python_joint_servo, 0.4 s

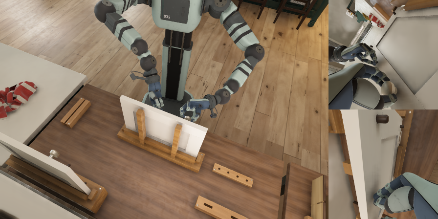R joints 100 14 69 85 29 20 123, 645 63 294, 82 57 -1, -1 -1 -100, 0, tips 12 34 104, 19 40 105, 5 41 105, -9 35 51. L joints 50 52 114 85 -6 -21 157, 655 189 287, 98 -17 5, 18 98 -3, 23, tips 14 -21 104, 21 -57 105, 5 -57 105, -8 -36 47. Torso joints 816. Base. Camera 1141 186 1007, -57 -12 -81, -25 97 4
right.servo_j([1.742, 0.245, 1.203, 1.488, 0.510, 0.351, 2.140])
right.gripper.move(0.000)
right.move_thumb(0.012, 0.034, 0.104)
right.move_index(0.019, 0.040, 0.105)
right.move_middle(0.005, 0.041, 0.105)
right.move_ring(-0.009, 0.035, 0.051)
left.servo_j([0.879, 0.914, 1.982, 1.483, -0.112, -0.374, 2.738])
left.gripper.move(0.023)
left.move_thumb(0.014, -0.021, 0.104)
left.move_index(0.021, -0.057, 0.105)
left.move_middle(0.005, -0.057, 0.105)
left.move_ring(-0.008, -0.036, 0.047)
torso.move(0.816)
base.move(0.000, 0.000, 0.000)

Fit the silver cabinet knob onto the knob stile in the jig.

right.servo_j([1.741, 0.244, 1.202, 1.480, 0.506, 0.346, 2.135])
right.move_thumb(0.012, 0.037, 0.103)
right.move_index(0.020, 0.040, 0.105)
right.move_middle(0.005, 0.039, 0.104)
left.servo_j([1.248, 0.973, 1.728, 1.638, 0.294, 0.012, 2.286])
left.gripper.move(0.009)
left.move_thumb(0.015, -0.040, 0.098)
left.move_index(0.019, -0.050, 0.103)
left.move_middle(0.005, -0.047, 0.101)
